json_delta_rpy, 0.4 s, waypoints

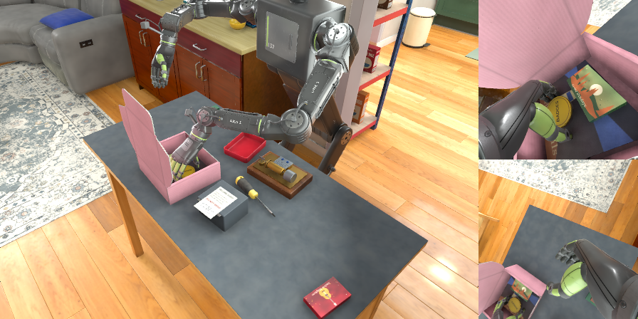R 458 -291 218, 40 69 -60, 19 -70 -69, 53, tips 15 14 124, 21 81 125, 4 83 125, -13 82 121, -27 87 109. L 566 35 33, 2 1 -100, -100 -1 -2, 80, tips 15 1 124, 22 -95 125, 4 -94 125, -12 -93 122, -28 -104 102. Base. Camera 989 917 898, -46 -61 -65, -79 61 -1

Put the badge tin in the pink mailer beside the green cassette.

{"right": {"position": {"x": 0.2, "y": -0.4, "z": -0.2}, "rotation": {"roll": -0.2, "pitch": 0.3, "yaw": 0.3}, "grip": 0.48, "thumb": {"thumb_x": 0.0, "thumb_y": 3.9, "thumb_z": 0.0}, "index": {"index_x": 0.0, "index_y": -5.0, "index_z": 0.0}, "middle": {"middle_x": 0.0, "middle_y": -3.9, "middle_z": 0.0}, "ring": {"ring_x": 0.0, "ring_y": -3.2, "ring_z": 0.1}, "little": {"little_x": 0.0, "little_y": -6.0, "little_z": 0.0}}, "left": {"position": {"x": -0.2, "y": 0.4, "z": -0.2}, "rotation": {"roll": 0.0, "pitch": -0.1, "yaw": 0.0}, "grip": 0.87, "thumb": {"thumb_x": 0.8, "thumb_y": 1.0, "thumb_z": 0.6}, "index": {"index_x": -0.5, "index_y": 0.6, "index_z": 0.5}, "middle": {"middle_x": 0.0, "middle_y": -1.0, "middle_z": 0.1}, "ring": {"ring_x": 0.1, "ring_y": -2.6, "ring_z": -0.3}, "little": {"little_x": 0.3, "little_y": 6.3, "little_z": 3.2}}, "base": {"forward": -0.2, "left": 0.1, "turn_left": 0.0}}
